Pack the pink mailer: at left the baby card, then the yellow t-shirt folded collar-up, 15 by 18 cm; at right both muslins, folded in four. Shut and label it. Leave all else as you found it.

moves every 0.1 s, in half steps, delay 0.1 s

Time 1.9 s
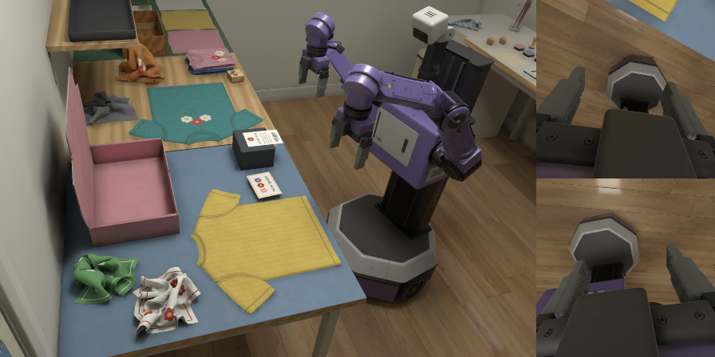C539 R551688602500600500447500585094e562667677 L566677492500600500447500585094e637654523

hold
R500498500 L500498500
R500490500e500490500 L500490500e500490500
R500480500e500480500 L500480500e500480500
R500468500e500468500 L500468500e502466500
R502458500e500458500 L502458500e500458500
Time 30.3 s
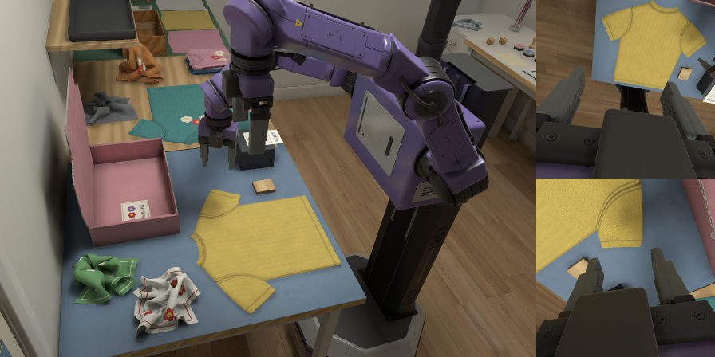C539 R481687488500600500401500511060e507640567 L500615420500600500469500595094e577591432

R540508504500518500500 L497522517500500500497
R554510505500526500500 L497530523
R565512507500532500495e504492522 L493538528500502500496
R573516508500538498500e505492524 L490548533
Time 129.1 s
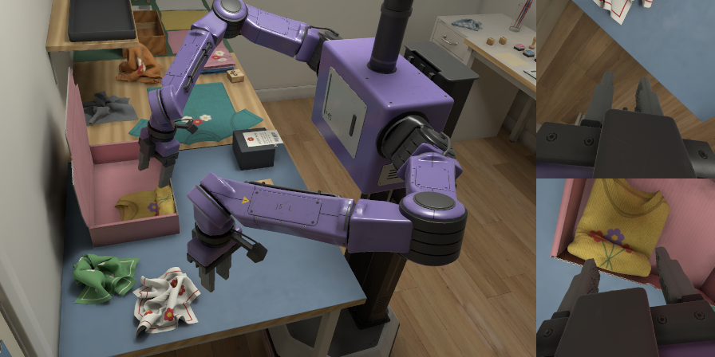C539 R439690476479598495429488569070e481610552 L488680388500600501564500576030e569613366

R489498498493538493500
R489498498493538493504
R489496498494536493500
R489498498495532495503
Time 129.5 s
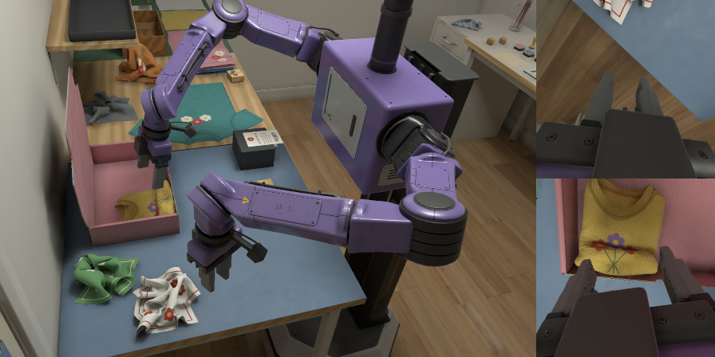C539 R437690475482598496447494585079e481610549 L488680388500600501564500576030e569613366

R491498498495528495500
R491498498495526495500e499506496
R494498499495522495500
R494500499497518496503
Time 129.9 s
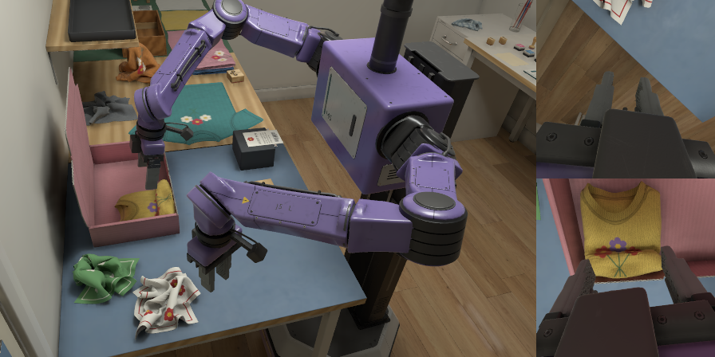C539 R435690475485599496463498593082e481610548 L488680388500600501564500576030e569613366

R496500501498512498500
R498500500500508498500
hold
R500498500500502500500
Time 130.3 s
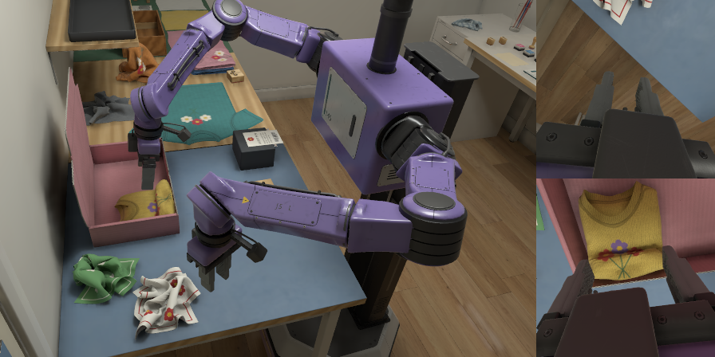C539 R435690475486599496470500596085e481610547 L488680388500600501564500576030e569613366

R500500500
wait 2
R498506498
R495512497500500502496
R491524494
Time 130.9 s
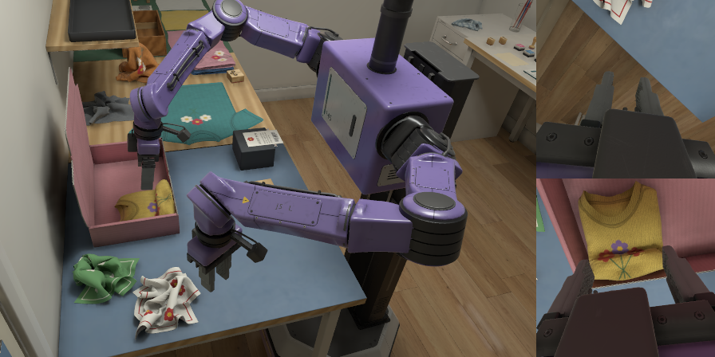C539 R434691475486599496471500596083e481611547 L488680388500600501564500576030e569613366

R486534493498500502494
R482546491498500502500
R480552492499500504497
R478556490499500504500e494538481
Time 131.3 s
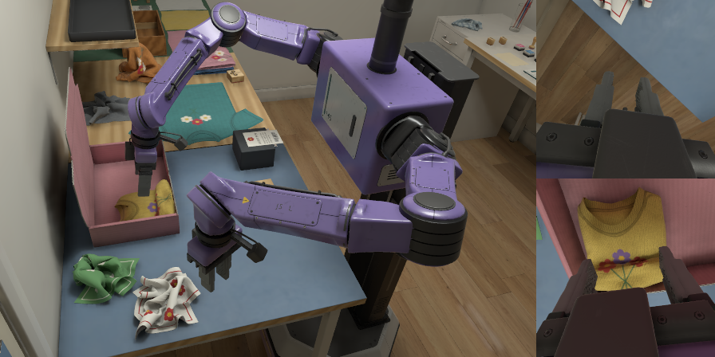C539 R431698473484599495471500596074e480615544 L488680388500600501564500576030e569613366

R480554490497500505500e493542485
R482552491
R486548493499500504500
R489540496
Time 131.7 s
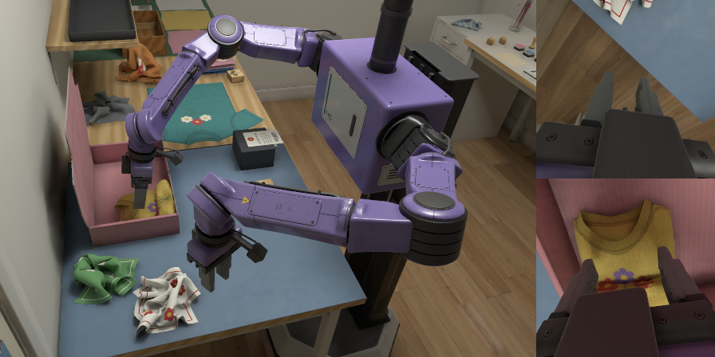C539 R428708472482598494471500596074e479622540 L488680388500600501564500576030e569613366

R493534497500500502497
R498528498500500502497
R500524500
R500522500498500500500
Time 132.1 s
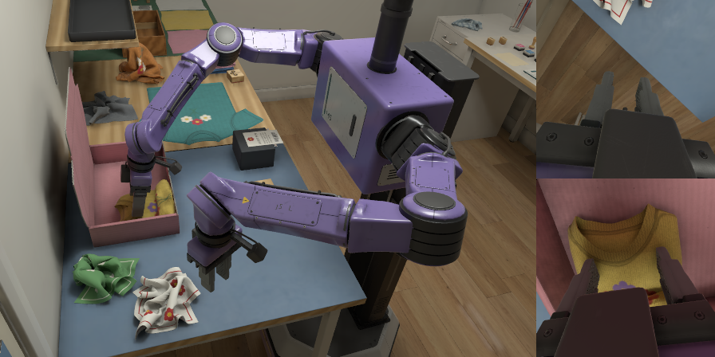C539 R427713471481598495471500596071e479625538 L488680388500600501564500576030e569613366

R500520502
R500518500
R500516500
R500512500
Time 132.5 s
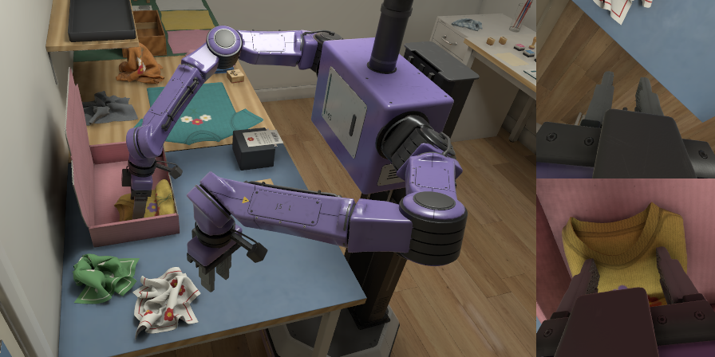C539 R427717471481598494471500596071e479627538 L488680388500600501564500576030e569613366

R500508502
hold
hold
R500504500
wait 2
R498502498
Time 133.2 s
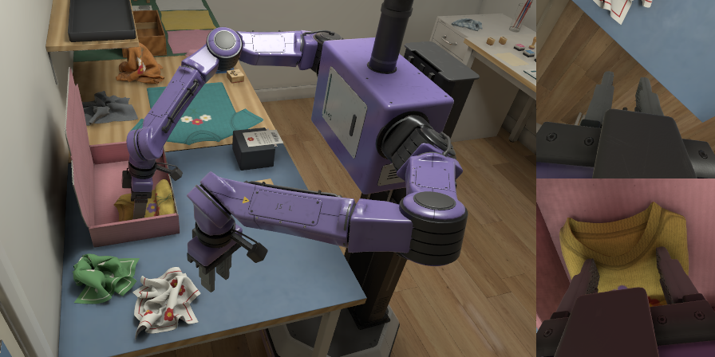C539 R427717471481598494471500596071e479627538 L488680388500600501564500576030e569613366

R493502497
R489502496
R487502497
R485502497
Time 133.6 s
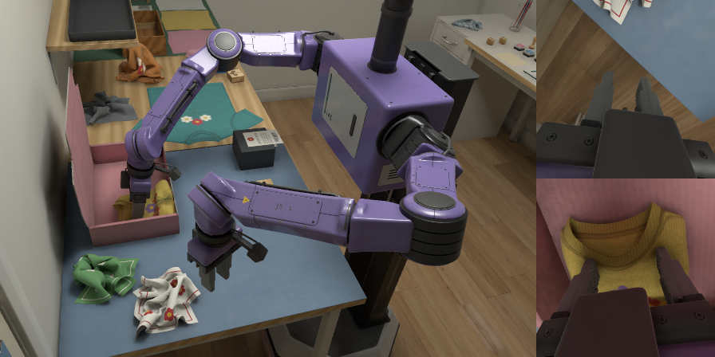C539 R426717471481598494471500596071e480628536 L488680388500600501564500576030e569613366

R485502497
R485502497
R487502495
R487502495
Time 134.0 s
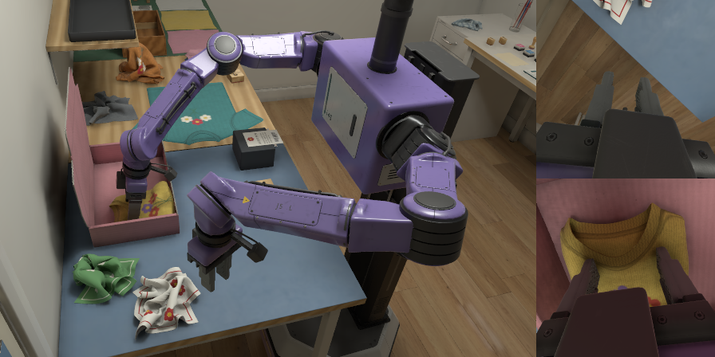C539 R423717470482598494471500596071e480630535 L488680388500600501564500576030e569613366

R487502495
hold
hold
hold
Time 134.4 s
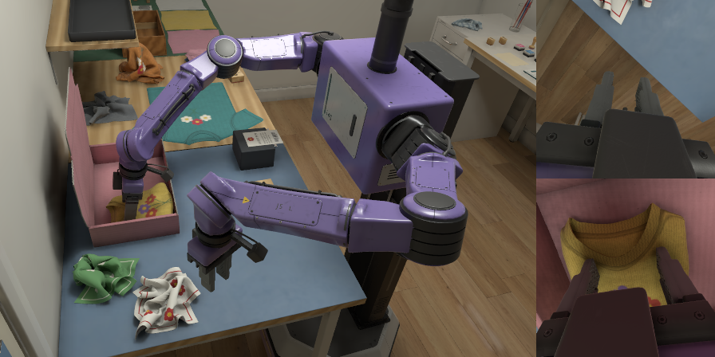C539 R422717470481598494471500596071e480631533 L488680388500600501564500576030e569613366

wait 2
R494502499
R489502496
R485502495
R485502495
R483502495
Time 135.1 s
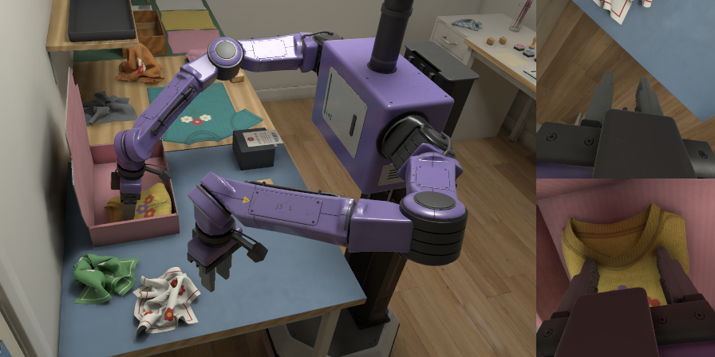C539 R420717469481598494471500596071e481632531 L488680388500600501564500576030e569613366

R485502495
R485502495
R485502495
R485502495
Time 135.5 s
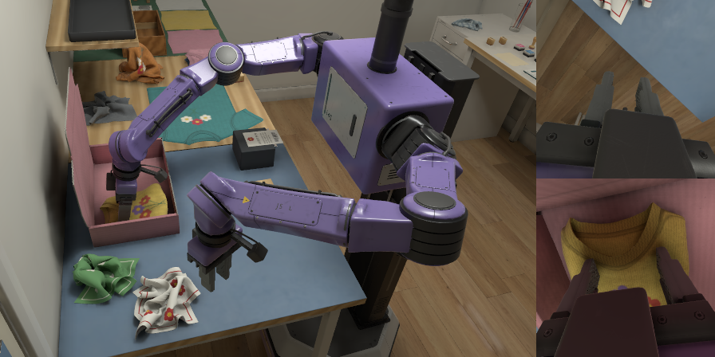C539 R417717468482598494471500596071e482635528 L488680388500600501564500576030e569613366

R485502495
R485502495
R485502497
R489502496
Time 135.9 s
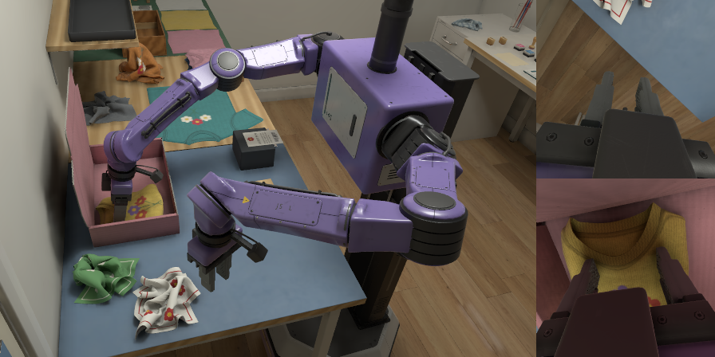C539 R415717467482598494471500596071e483638525 L488680388500600501564500576030e569613366

hold
hold
hold
hold
R500494500
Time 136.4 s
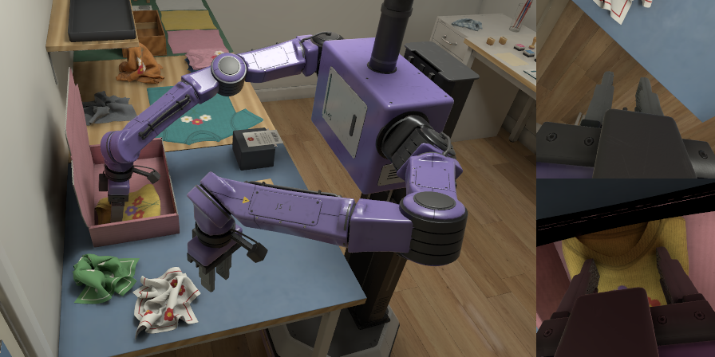C539 R414717467481598494471500596071e484639524 L488680388500600501564500576030e569613366

R502482502
R505468503
R507456503e487470527
R509450504
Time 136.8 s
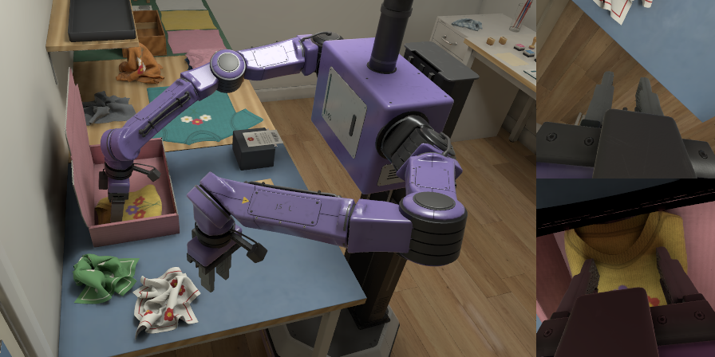C539 R414714467481598494471500596071e482634527 L488680388500600501564500576030e569613366

R513448503500500500503
R520450506
R531452510502500498503
R544450515503500493500
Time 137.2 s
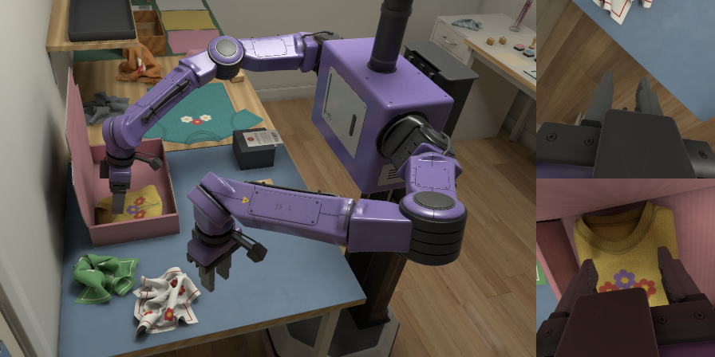C539 R417705468481598494471500596077e481627533 L488680388500600501564500576030e569613366

R555446519502500491504
R566444523502500491500
R573444526502500491505e501444557
R579446527504500489500
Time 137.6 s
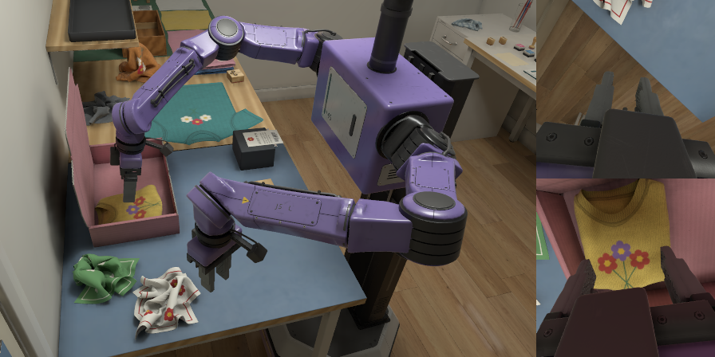C539 R427695471485599495471500596086e480616542 L488680388500600501564500576030e569613366

R579448529504500489504
R577450527504500489500
R575454526504500489503
R566460521e512468536
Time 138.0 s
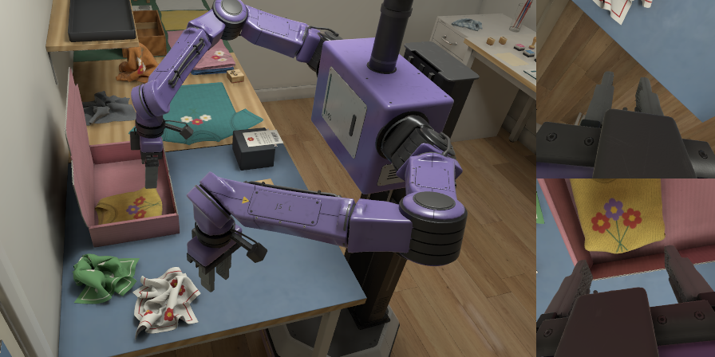C539 R441686476490599497471500596093e482606551 L488680388500600501564500576030e569613366

R557468519502500491500
R542478514
R529484510
R515492505502500498500
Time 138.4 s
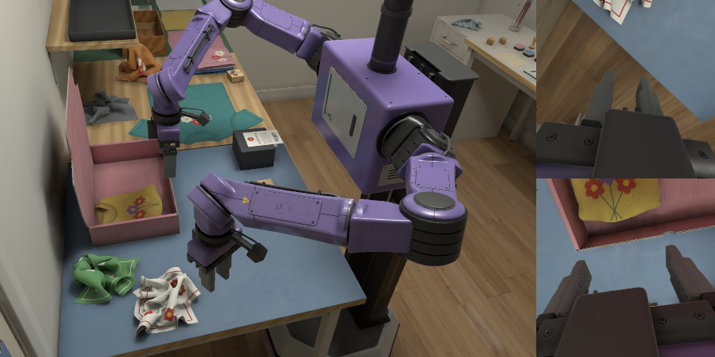C539 R450680479494600498471500596093e484603556 L488680388500600501564500576030e569613366

R507496503502500498500
hold
R500500500
hold
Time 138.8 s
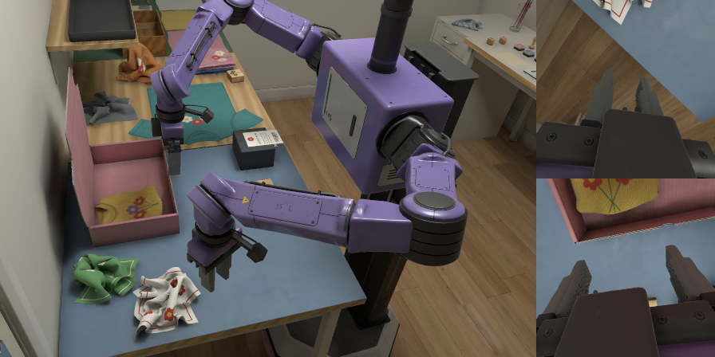C539 R452680480495600499471500596093e484602556 L488680388500600501564500576030e569613366

hold
R496506499
R489514496
R480526492502500498500
R473536487501500496496
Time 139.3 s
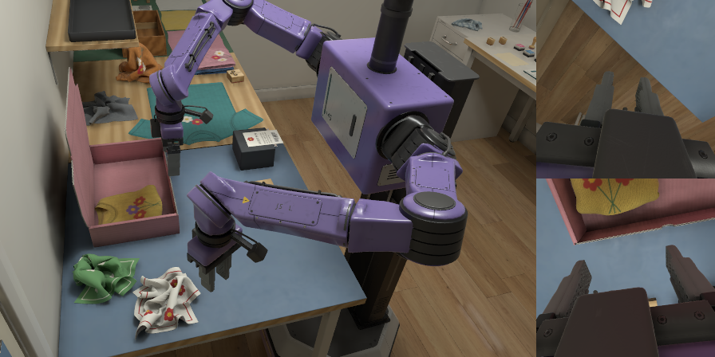C539 R450681479495600499471500596093e484604554 L488680388500600501564500576030e569613366

R466548484
R460556484499500496500e485546466
R458562484502500498500e487552464
R458564486502500498496e488554464
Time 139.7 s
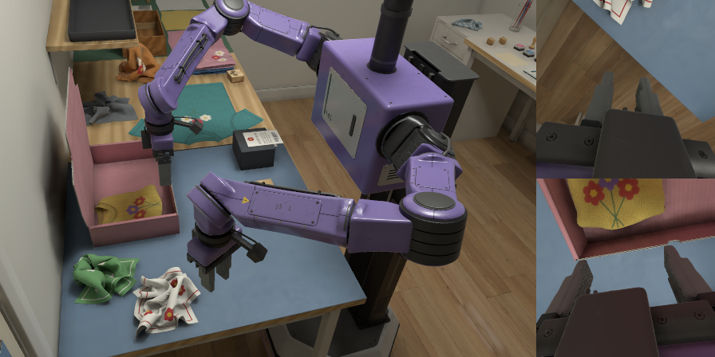C539 R444690477499600499471500596089e481611548 L488680388500600501564500576030e569613366

R462566485502500498500e492552461
R469564486e495548464
R477560488e496546472
R482556493
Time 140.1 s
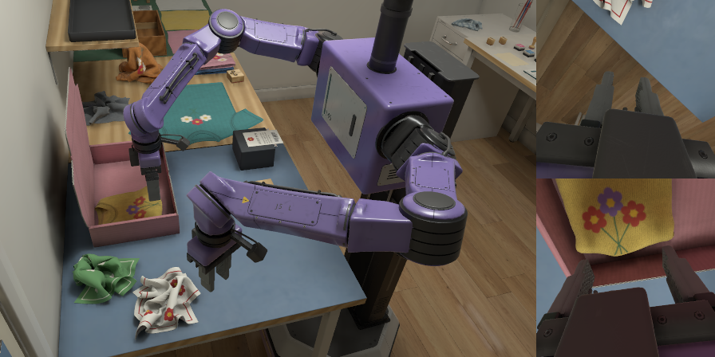C539 R438701474500600500471500596085e480620541 L488680388500600501564500576030e569613366

R487552497
R491550498
R496544499
R498536500
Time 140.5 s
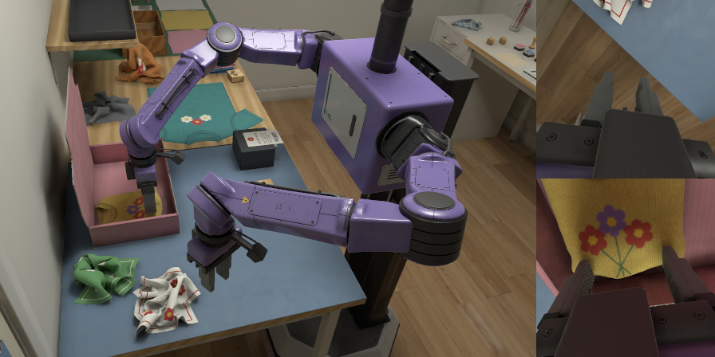C539 R436711473500600500471500596085e480626538 L488680388500600501564500576030e569613366

R500528502
R502522502
R504518501
R504514501
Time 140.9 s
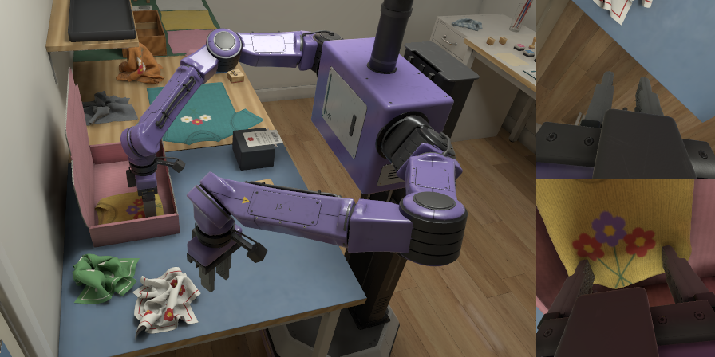C539 R436716474500600500471500596085e480628537 L488680388500600501564500576030e569613366

R504512501
hold
R502506500
hold
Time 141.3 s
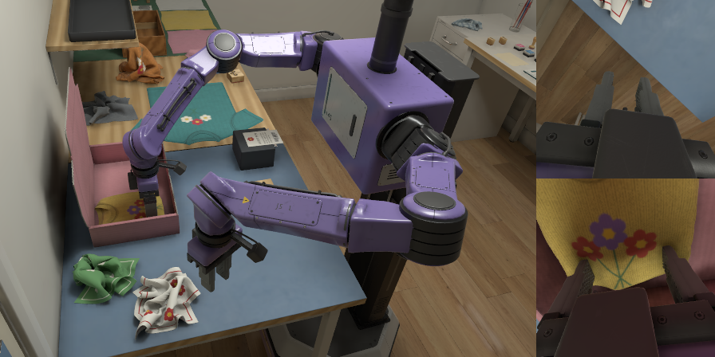C539 R436718474500600500471500596085e480629537 L488680388500600501564500576030e569613366

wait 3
R504502501
hold
R504502501
R502502502
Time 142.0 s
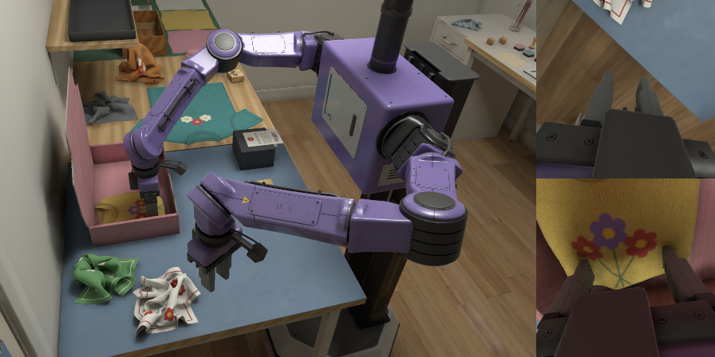C539 R437717474500600500471500596085e480628537 L488680388500600501564500576030e569613366

hold
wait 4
R504502501
R507502505
R511502506
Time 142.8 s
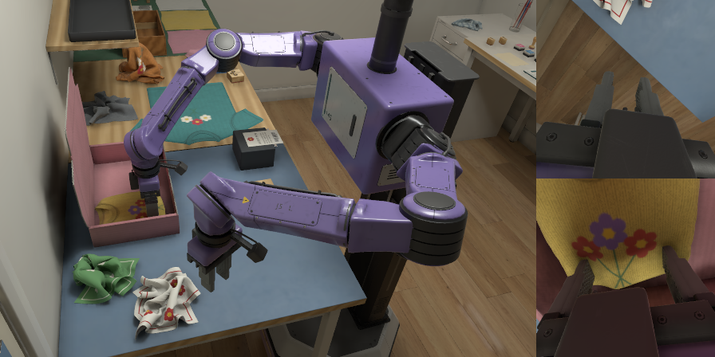C539 R437718474500600500471500596085e479628538 L488680388500600501564500576030e569613366

R511502506
R511500506
R511500504
R511500504
